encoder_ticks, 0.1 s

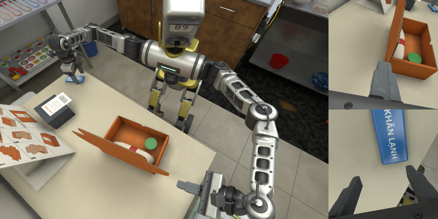R joints 116 106 -92 120 -84 113 -96, 255 -462 56, 0 1 -100, -93 -37 0, 72. L joints 111 40 -111 46 -15 88 -82, 570 222 185, 4 -86 -51, -100 -4 0, 0. Torso joints 222. Base. Camera 642 175 728, -48 -17 -86, -38 93 3
3367,3249,1003,3409,1094,3338,956,72,3310,2504,789,2568,1880,3050,1117,0,222,0,0,2048

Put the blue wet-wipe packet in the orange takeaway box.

3299,3286,1032,3378,1063,3307,906,72,3308,2505,789,2568,1880,3049,1115,0,223,0,0,2048
